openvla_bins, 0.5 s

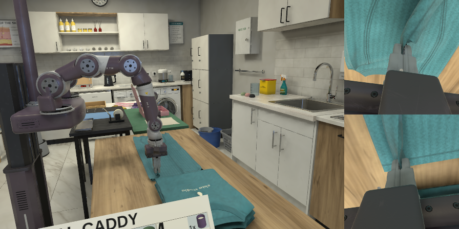R -71 258 1122, 3 97 22, 96 -10 28, 3. L -122 96 1611, 4 97 22, -96 10 -27, 4. Base. Camera 1346, -4 -97 -22

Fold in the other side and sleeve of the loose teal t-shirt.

132 135 131 128 128 128 5 144 155 139 128 128 128 7 128 128 128
